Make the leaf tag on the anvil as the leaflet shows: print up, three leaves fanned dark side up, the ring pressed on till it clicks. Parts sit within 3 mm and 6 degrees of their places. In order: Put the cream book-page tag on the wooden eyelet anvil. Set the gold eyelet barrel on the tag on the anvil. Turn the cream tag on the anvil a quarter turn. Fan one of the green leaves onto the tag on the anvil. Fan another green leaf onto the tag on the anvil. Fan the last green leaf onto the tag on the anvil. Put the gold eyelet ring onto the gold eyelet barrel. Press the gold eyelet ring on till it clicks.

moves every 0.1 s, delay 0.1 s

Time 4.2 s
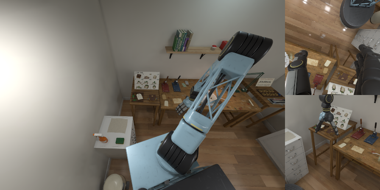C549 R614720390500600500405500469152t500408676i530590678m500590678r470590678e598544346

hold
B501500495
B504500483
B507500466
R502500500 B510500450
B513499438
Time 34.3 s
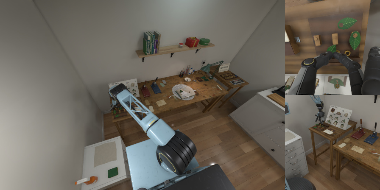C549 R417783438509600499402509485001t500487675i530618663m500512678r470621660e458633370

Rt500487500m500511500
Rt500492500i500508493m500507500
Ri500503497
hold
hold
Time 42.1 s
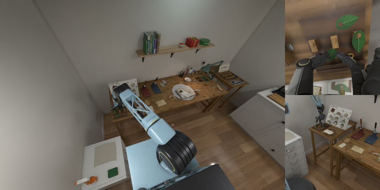C549 R419792437502600500400502494019t500478676i530625657m500520678r470622659e462637373

R500505500
hold
hold
R504501501500501500500
R508501502500503500500m500501501
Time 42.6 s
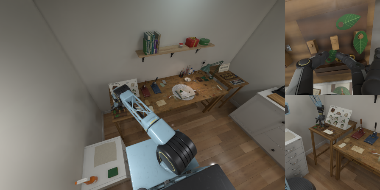C549 R419793437502600500400502495019t500478676i530625657m500520678r470622659e462638373

R511501504500504500500
R511501504500504500500m500501501
R511501504500504500500
R510501504500504500500
R510501505500503500500
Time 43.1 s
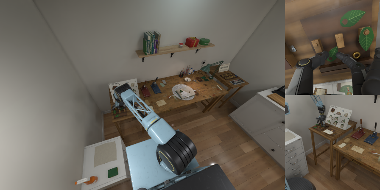C549 R424793439501600500400501502020t500478676i530625657m500521678r470622659e465637375

R508501504500503499500
R505501503
R502501501
R501501500500500500500m500499500
R501501500
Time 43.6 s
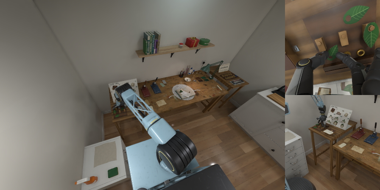C549 R426793441502600500400502504020t500478676i530625657m500521678r470622659e465637376

hold
Rm500499499
hold
hold
hold
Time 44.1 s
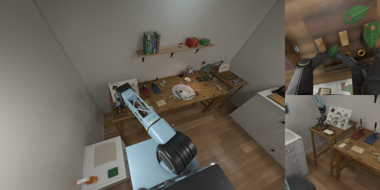C549 R426793441502600500400502504019t500478676i530625657m500520677r470622659e465637376

hold
R498494500500497500500t500495500m500504501
R496488500500493500500t500491500m500508501
R491485501500488501500t500491500m500508500
R489487501500484501500t500495500e498492499
R487490502500481501500
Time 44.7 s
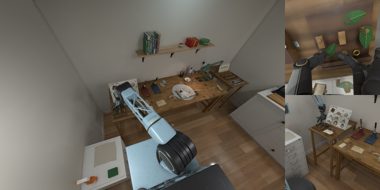C549 R423788441501600500401501489035t500469676i530625657m500527678r470622659e465633376

R485491502499481501500m500501500
R484491502499481502500
R485493502500481502500
R487495501500483501500
R489498501499485501500
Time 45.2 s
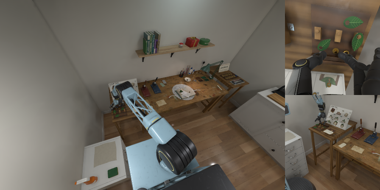C549 R415784442499600500410499457036t500469676i530625657m500528678r470622659e466633376

R491501501499489501500
R496505501500492501500
hold
R499501499500499500500
hold
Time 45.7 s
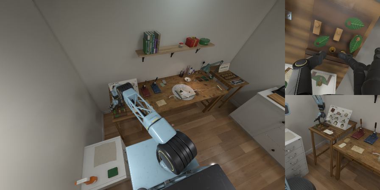C549 R413785442498600499416497446036t500469676i530625657m500528678r470622659e467636377

R500500500
hold
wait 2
R500506500t500504500m500497500r500502498
R500512500t500505500m500496500
R500516499t500505500m500496500
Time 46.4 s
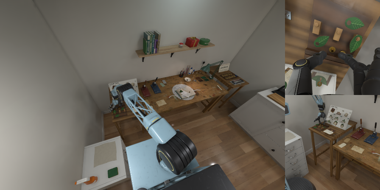C549 R413787442498600498415497447031t500472676i530625657m500526678r470622660e467639377

R500515499t500505500m500496500
R500512500t500504499i500499501m500494499
R501509500t500516494i500494505m500476491r500500499
R500505501t500501500i500501500m500499500r500503497
Rr500505496
